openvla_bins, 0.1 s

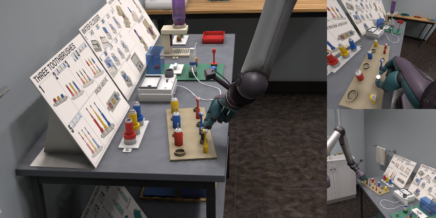R 122 49 1518, -47 79 39, 8 -40 91, 8, tips 15 31 125, 16 65 125, 6 43 74, -10 40 66, -21 40 59. Base. Camera 718, -5 -92 -40

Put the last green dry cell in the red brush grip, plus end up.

128 128 128 128 128 128 6 128 129 128 128 128 128 128 128 128 128 128 128 128 128 128 128 128 128
